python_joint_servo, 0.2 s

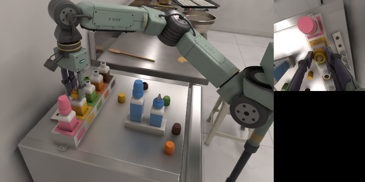R joints 31 117 -86 75 -65 101 -26, 781 104 138, 0 0 -100, 96 -29 0, 34. Torso joints 571. Base. Camera 466 581 538, 19 -79 -58, -96 -26 5
arm.servo_j([0.535, 2.036, -1.495, 1.302, -1.132, 1.755, -0.450])
arm.gripper.move(0.034)
torso.move(0.571)
base.move(0.000, 0.000, 0.000)

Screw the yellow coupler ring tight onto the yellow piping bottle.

arm.servo_j([0.540, 2.047, -1.502, 1.304, -1.121, 1.748, 0.007])
arm.gripper.move(0.024)
